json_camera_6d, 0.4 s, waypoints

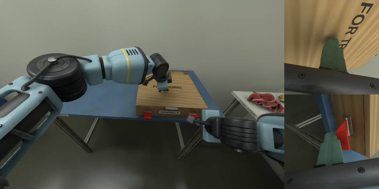R 257 128 450, 6 15 99, 5 -99 15, 0. L 135 -35 557, 35 40 84, 1 -90 43, 0. Base. Head 5 42. Camera 448, 0 -74 -67
{"right": {"position": [0.257, 0.128, 0.450], "rotation": [-0.997, -0.041, 0.069, 0.051, -0.988, 0.146], "gripper": 0.000}, "left": {"position": [0.135, -0.035, 0.557], "rotation": [-0.935, 0.143, 0.323, 0.009, -0.904, 0.428], "gripper": 0.000}, "base": [0.000, 0.000, 0.000], "head": [0.086, 0.732]}

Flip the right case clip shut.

{"right": {"position": [0.259, 0.106, 0.448], "rotation": [-0.997, -0.042, 0.067, 0.051, -0.988, 0.144], "gripper": 0.000}, "left": {"position": [0.135, -0.032, 0.560], "rotation": [-0.936, 0.143, 0.321, 0.011, -0.902, 0.432], "gripper": 0.000}, "base": [0.000, 0.000, 0.000], "head": [0.084, 0.732]}
